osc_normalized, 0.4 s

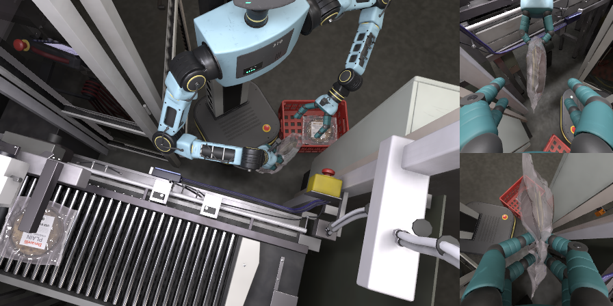R 372 -66 798, 3 51 -86, 98 17 14, 4, tips 18 -8 127, 19 12 131, -19 12 131, -19 -7 127. L 335 109 834, 22 -79 -57, -97 -17 -14, 95, tips 18 55 131, 19 -56 131, -19 -55 131, -19 55 131. Camera 525 -363 2010, -20 12 -97, 49 87 1

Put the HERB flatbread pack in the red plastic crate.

[0.000, 0.000, 0.000, 0.000, 0.000, 0.000, 1.00, 0.000, 0.000, 0.000, 0.000, 0.000, 0.000, 0.000, 0.000, 0.000, 0.000, 0.000, 0.000, 0.081, -0.292, -0.206, 0.000, 0.000, 0.000, -0.48, 0.000, -0.043, 0.000, 0.000, 0.036, -0.001, 0.000, 0.024, -0.002, 0.000, -0.039, -0.001]
